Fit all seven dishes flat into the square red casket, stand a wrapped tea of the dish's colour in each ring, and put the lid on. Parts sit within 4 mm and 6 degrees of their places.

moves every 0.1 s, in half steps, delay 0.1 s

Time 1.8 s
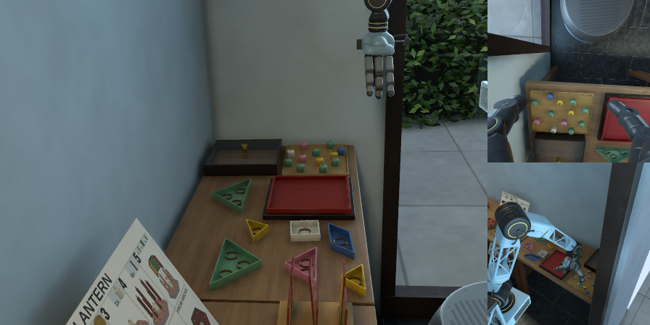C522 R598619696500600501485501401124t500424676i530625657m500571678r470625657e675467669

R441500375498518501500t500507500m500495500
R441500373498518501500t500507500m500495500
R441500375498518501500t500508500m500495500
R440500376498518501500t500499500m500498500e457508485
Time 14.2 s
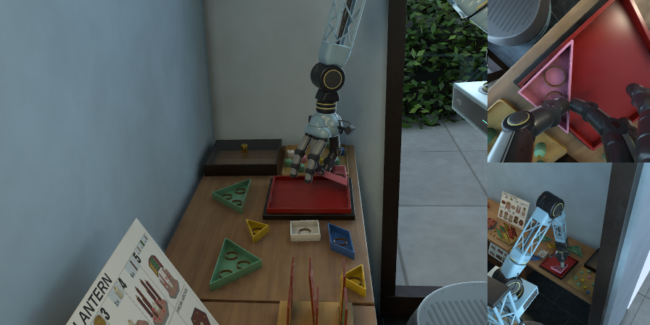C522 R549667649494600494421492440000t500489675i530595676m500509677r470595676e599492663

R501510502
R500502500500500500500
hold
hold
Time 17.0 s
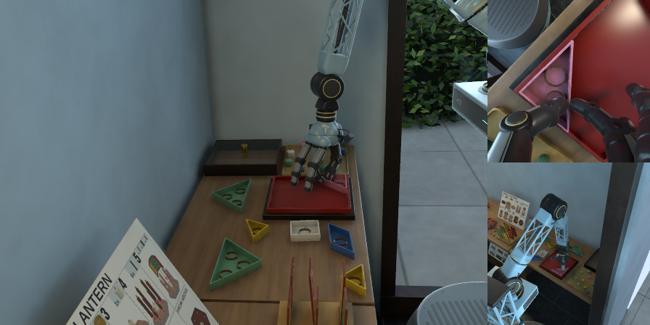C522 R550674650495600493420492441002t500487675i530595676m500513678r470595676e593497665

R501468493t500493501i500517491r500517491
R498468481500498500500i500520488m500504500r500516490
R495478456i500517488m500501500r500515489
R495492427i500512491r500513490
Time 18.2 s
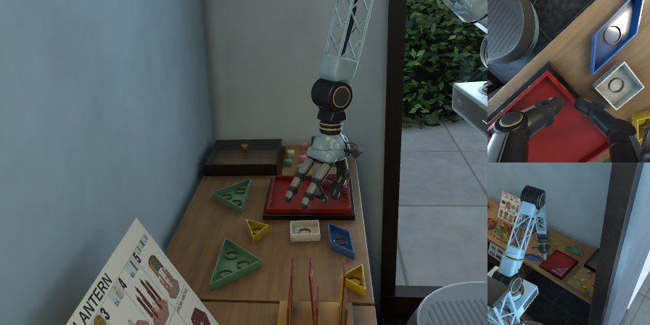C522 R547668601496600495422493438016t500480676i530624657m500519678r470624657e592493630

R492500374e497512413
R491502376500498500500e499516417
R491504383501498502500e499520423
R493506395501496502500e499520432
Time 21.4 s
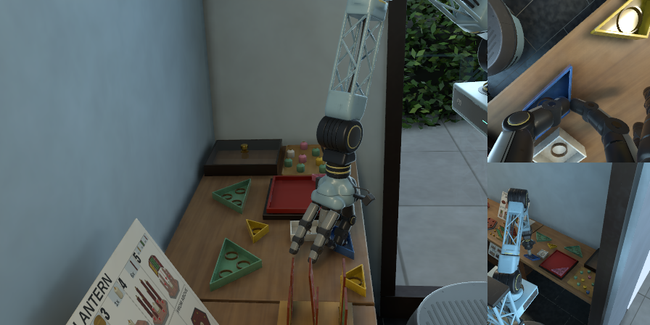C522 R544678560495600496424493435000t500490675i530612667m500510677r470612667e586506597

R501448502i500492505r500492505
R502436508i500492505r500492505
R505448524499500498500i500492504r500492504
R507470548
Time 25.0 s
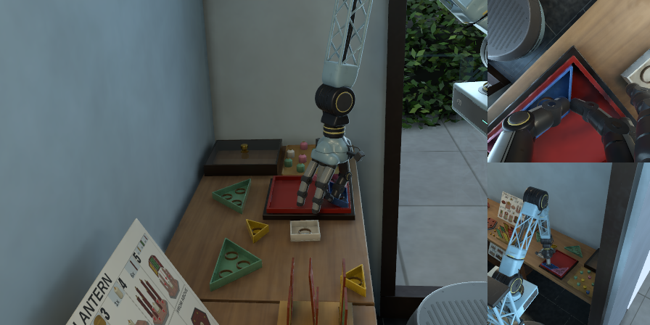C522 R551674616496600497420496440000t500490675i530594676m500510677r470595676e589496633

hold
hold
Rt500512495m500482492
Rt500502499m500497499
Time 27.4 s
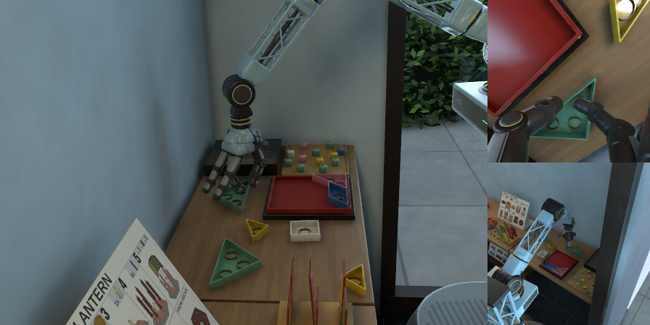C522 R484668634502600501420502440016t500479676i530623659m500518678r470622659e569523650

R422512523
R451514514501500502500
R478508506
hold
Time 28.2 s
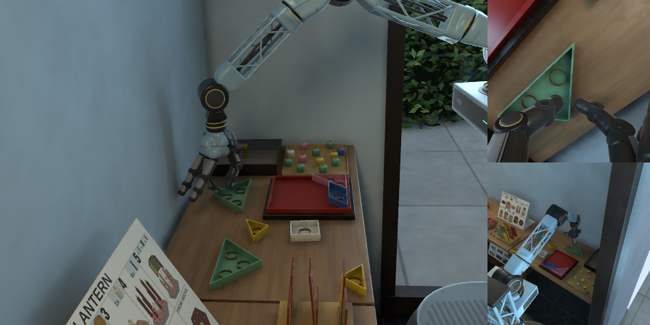C522 R472671638502600501420502441016t500479676i530623659m500518678r470622660e564534651

R500514496
R498530496
R498538496t500502500i500502498m500498500r500503497
R499534498t500506500m500495500
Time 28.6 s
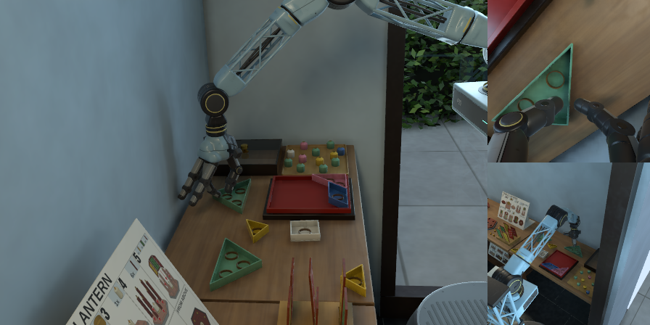C522 R472675637502600501420502441015t500479676i530623659m500518678r470622660e563536650

R502520499m500495500
R500510500t500506500m500495500
Rt500506500m500495500
R500504500t500506500m500495500
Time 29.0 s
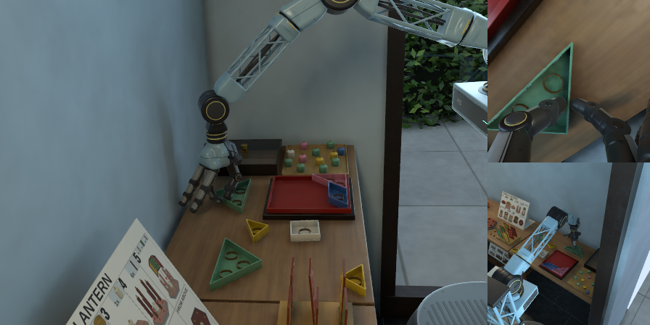C522 R472679637502600501420502441002t500486676i530622659m500512678r470621660e561539650

Rt500501499m500499499
Rt500507496i500501499m500488494r500502498
Rt500514492i500497502m500476487r500498501
Rt500520490i500494505m500470483r500494504
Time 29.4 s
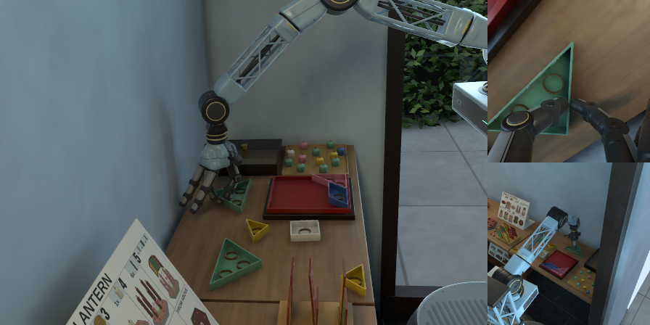C522 R472679637502600501420502441000t500488675i530621660m500510677r470620661e561539650

Ri500493506m500471484r500493505
R500498500i500494504r500496503
Rt500518491i500495503r500499501
Ri500495503r500501499
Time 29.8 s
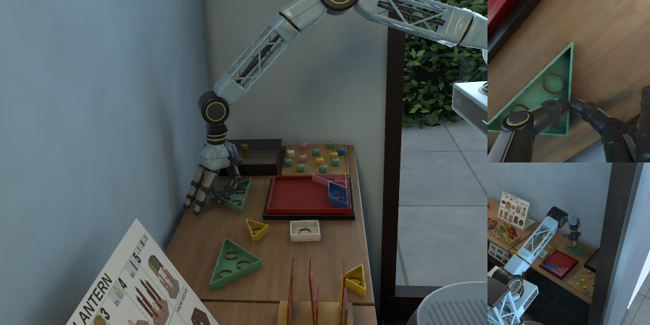C522 R472679637501600501420502441000t500489675i530610669m500509677r470608670e561539650

Ri500493504r500501499
R500498500i500492504
R500496500
Ri500494503r500503498
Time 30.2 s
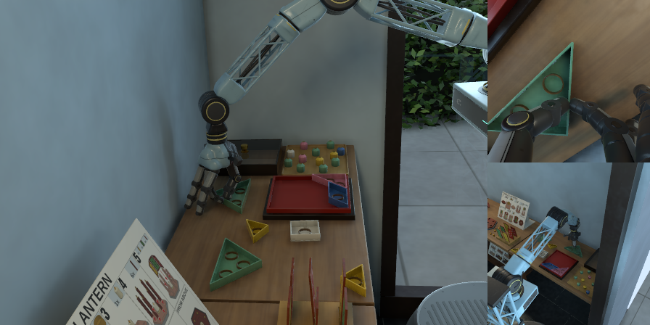C522 R472679637501600501420502441000t500489675i530601673m500509677r470604673e561539650

Ri500493503
hold
hold
R500486500
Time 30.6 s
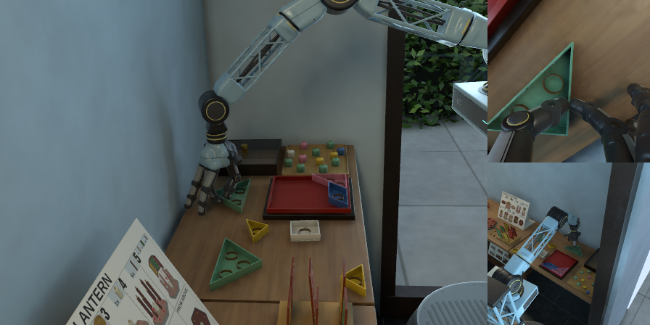C522 R472679637501600501420502441000t500489675i530595676m500509677r470604673e561539650

R502470499
R504444498500502500500
R508426498502508499500
R520432495501520497500
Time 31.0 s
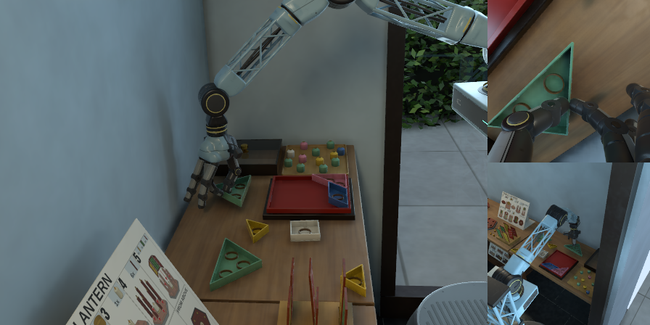C522 R472671637501600501419502441000t500489675i530595676m500509677r470604673e563535650

R535454490501532497500
R553480486501544497500
R565492483501554497500
R571498482500560496500
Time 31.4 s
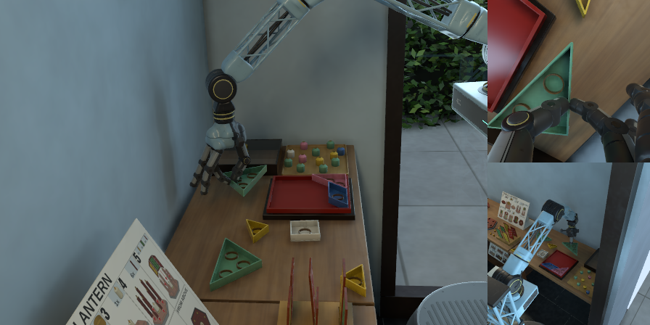C522 R481664635502600501407503464000t500489675i530595676m500509677r470604673e568524647

R569498483500562496500
R569498483500562496500
R571498482499560494500
R571498482499560494500
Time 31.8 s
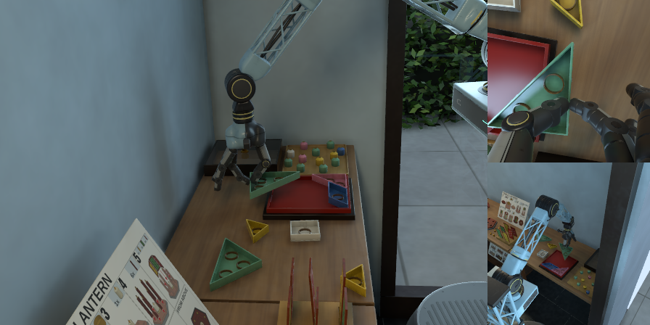C522 R495664631504600499400504507000t500489675i530595676m500509677r470604673e574514641

R569498483498560496500
R571498482498560496500
R571496482498560496500
R568498484498558496500e527466483
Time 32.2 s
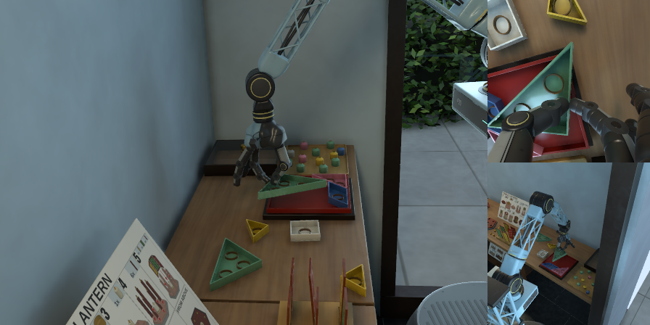C522 R510663627505600496413507549000t500489675i530595676m500509677r470604673e579507635

R565498483498556496500e525470486
R554502488498546496500
R538504491499532498500
R520510495499516498500
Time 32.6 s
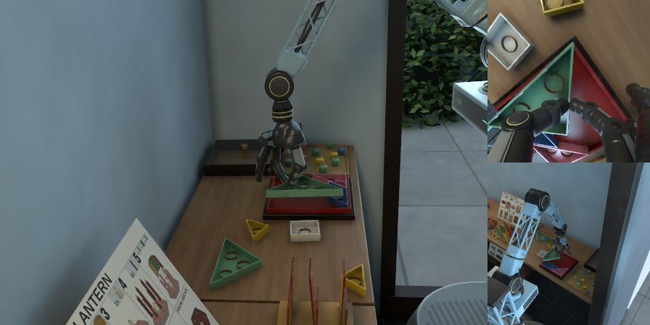C522 R523664624505600493438508578000t500489675i530595676m500509677r470604673e585500631

R510512498
R502510499
hold
hold
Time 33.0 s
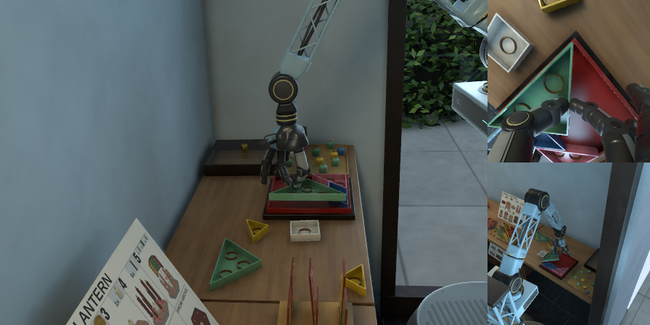C522 R524666624505600493440509579000t500489675i530595676m500509677r470604673e584501631

hold
hold
R500502500
R500506500
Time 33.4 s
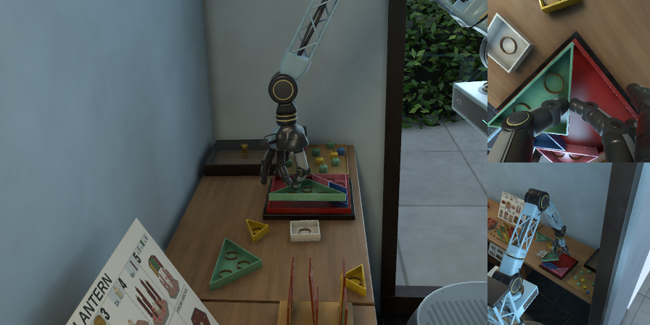C522 R524666624505600493440509579000t500489675i530595676m500509677r470605673e584501631

R500510500
R500510500499500498500
R503510501
R501510502
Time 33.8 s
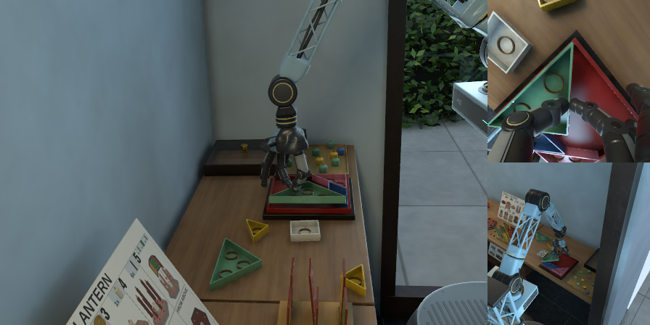C522 R524668624506600493440509579000t500489675i530595676m500509677r470605673e582502631

R501510502
R502506504
R504506503
R504508503
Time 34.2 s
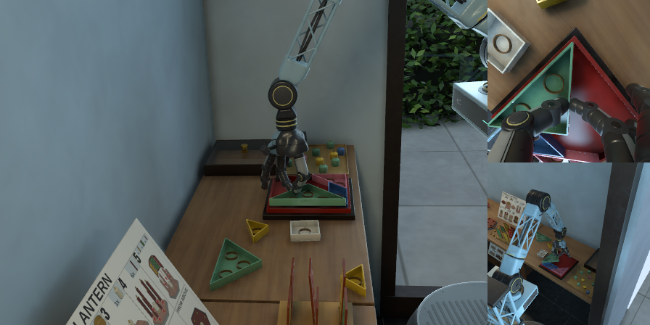C522 R524670624506600493440509579000t500489675i530595676m500509677r470605672e581503631

R503510501
R500510500
R499510498
R498510496
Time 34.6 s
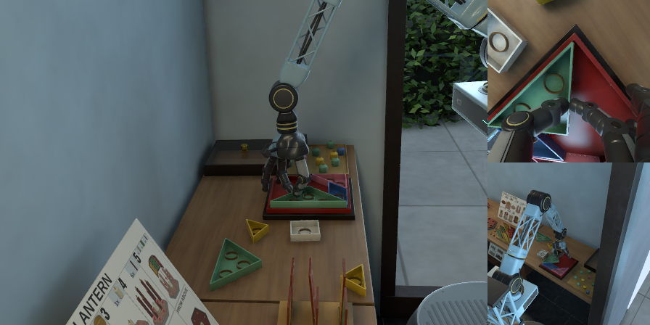C522 R524672625506600493440509579000t500489675i530595676m500509677r470605672e580505631

R499508498
R502506499
R502504499
hold
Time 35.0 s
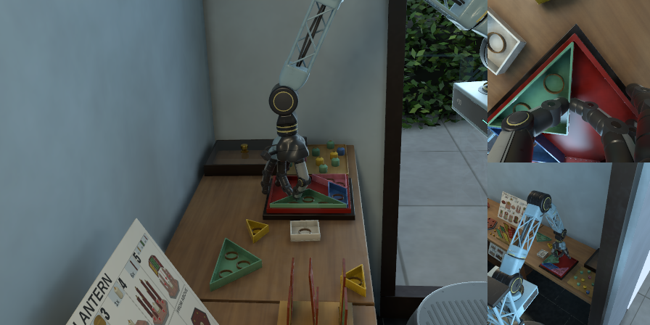C522 R524674624506600493440509579000t500489675i530595676m500509677r470605672e579506631

hold
hold
R500498500500500500500t500510495m500483492r500502499
Rt500501500m500498500r500501500
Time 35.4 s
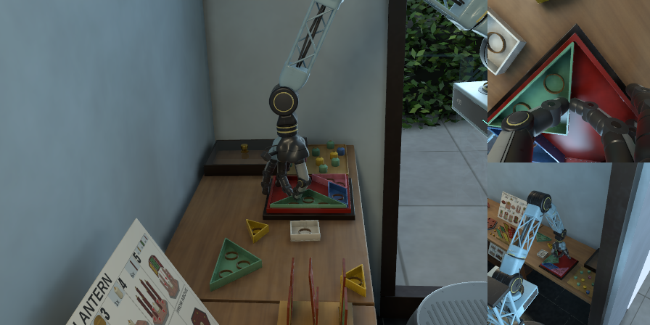C522 R524674624506600493440509579000t500489675i530595676m500509677r470605672e579506631

Rt500499500m500501500
R500498500
Rt500500499m500500499
R500496500t500499499m500500499
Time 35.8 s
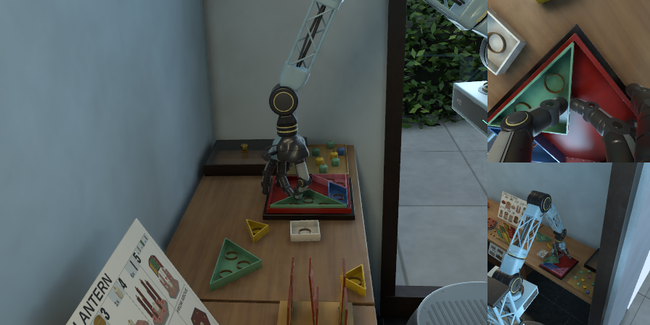C522 R524674624506600493440509579001t500487676i530595676m500512678r470604673e579506631

R500486500t500496500i500502499m500504500r500502499
R502476499t500492500i500514492m500507500r500508494
R503468492t500494501i500520489r500515489
R505468478501500502500i500518489
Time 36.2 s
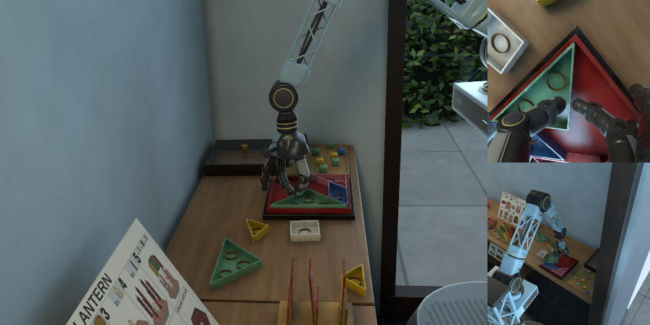C522 R525671624506600493440509579011t500482675i530603672m500516677r470608670e581504631

R510478447502500504500i500513491r500511491
R520492416503500505500t500499500i500511492m500500501r500507494
R525500389502500508500
R530500376502502510500i500504496r500503497
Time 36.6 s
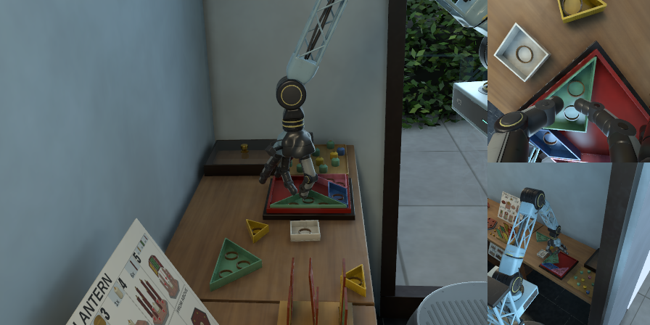C522 R527667611503600494440507579015t500480676i530622659m500519678r470622659e585500624

R531500368502502510500
R532498366502500510500i500502498
R530500371502500510500e535496409
R529500378502500510500e534498418
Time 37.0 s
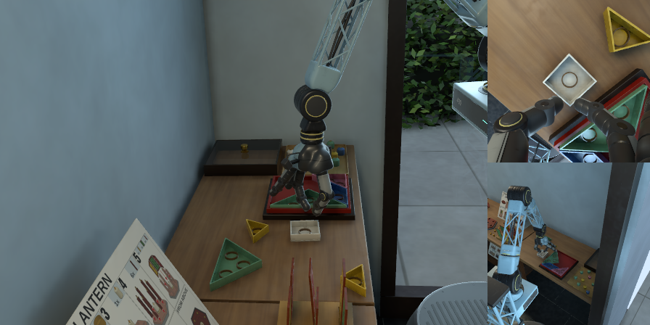C522 R534667584495600495440501580015t500480676i530621660m500518678r470624657e591498605

R530500376502500510500e531502426
R530500371502500510500e530504431
R530500367502500510500e530508431
R531500368502500508500e530510428
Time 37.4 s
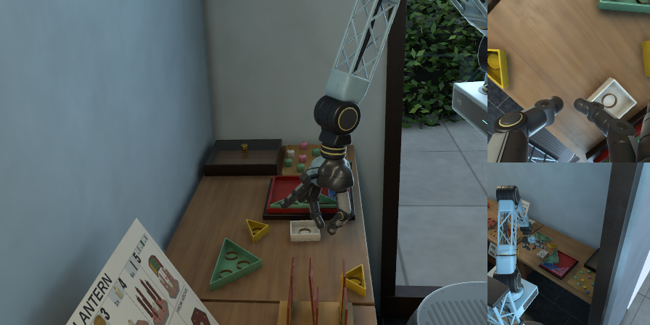C522 R540667559489599497440495580015t500479676i530623659m500518678r470624657e598498589

R529502374502500508500e538514420
R528506385502500508500e544518415
R520510411502500508500e539520427
R512512441
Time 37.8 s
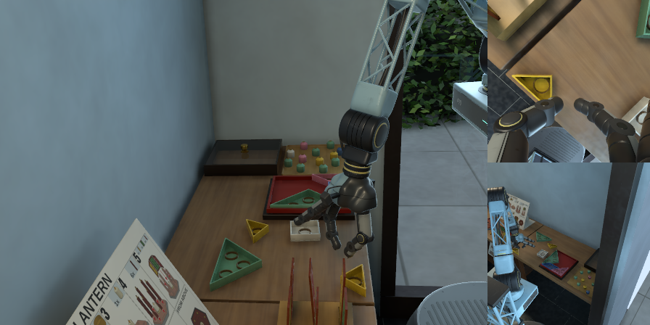C522 R546668534483599499441491580015t500479676i530623659m500518678r470624657e605501573

R507510472
R503506492499500503500
hold
hold
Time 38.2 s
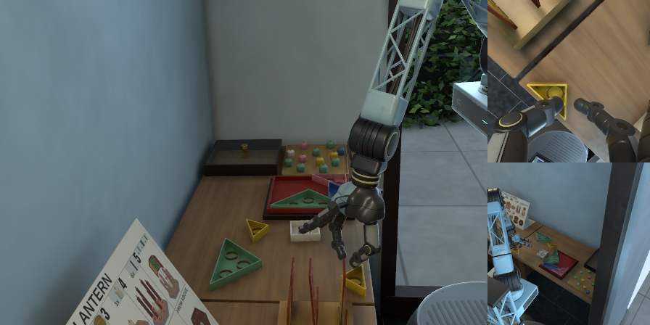C522 R547670528481598499441489580015t500479676i530623659m500518678r470624657e608504566

R501504502
R500510500
R502520499
R500526500
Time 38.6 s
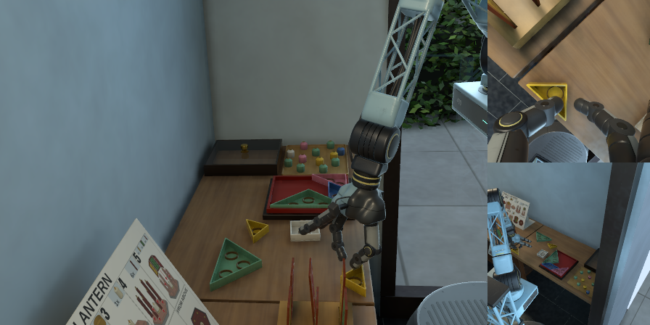C522 R547672528481598499441489580015t500479676i530623659m500518678r470624657e608505564

R500532500
R500530500t500502500i500502498m500498500
R500522500t500505500m500494500
R501512502
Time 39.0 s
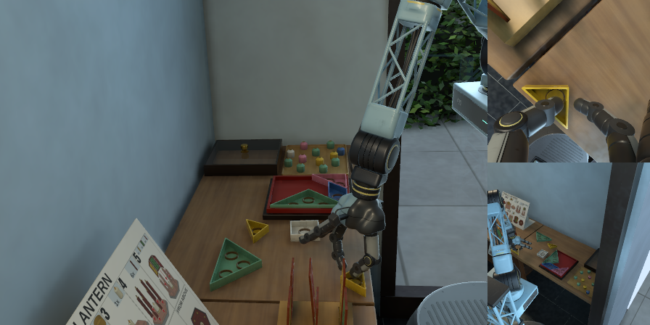C522 R547678528481598499441489580012t500481676i530622659m500516678r470624657e606509562

R501506502t500505500m500494500
Rt500505500m500494500
R500502500t500505500m500494500
R500500500t500505500
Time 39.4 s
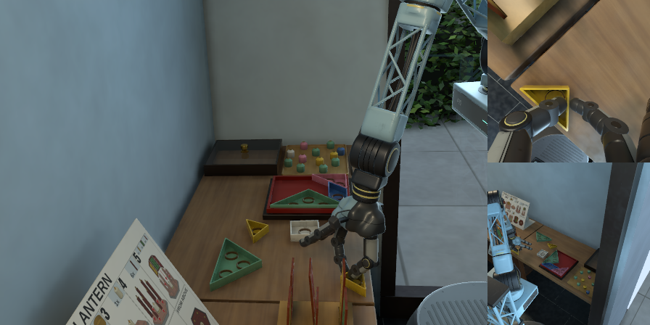C522 R547679528481598499441490580000t500486676i530622660m500510679r470624657e606510561

Rt500506497i500501499m500488494r500498502
Rt500513493i500498502m500477487r500494505
Rt500519490i500494505m500468481r500493506
Ri500492506m500470482r500492506
